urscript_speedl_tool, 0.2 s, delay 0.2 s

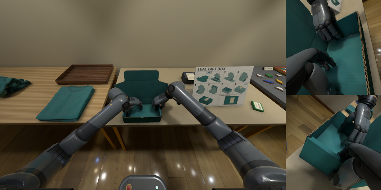R 116 573 423, 5 100 0, -100 5 0, 3, tips 16 40 121, 25 59 124, 6 60 123, -14 61 120. L -55 569 408, -4 100 -2, -83 -4 -56, 70, tips 17 -3 124, 27 -90 125, 6 -90 125, -16 -90 121. Base. Head 0 45. Camera 1380, 0 71 71, 100 0 0

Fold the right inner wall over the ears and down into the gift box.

speedl(in_tool([0.000, 0.000, 0.000, 0.00, 0.00, 0.00]), a=5) # right
rq_move(255) # right
set_thumb([0.000, 0.000, 0.000]) # right
set_index([0.000, 0.000, 0.000]) # right
set_middle([0.000, 0.000, 0.000]) # right
set_ring([0.000, 0.000, 0.000]) # right
speedl(in_tool([0.001, 0.007, 0.015, 0.00, 0.00, -0.04]), a=5) # left
rq_move(69) # left
set_thumb([0.000, 0.000, 0.000]) # left
set_index([0.000, 0.000, 0.000]) # left
set_middle([0.000, 0.000, 0.000]) # left
set_ring([0.000, 0.000, 0.000]) # left
set_base([0.000, 0.000, 0.00])
set_head([0.00, 0.00])
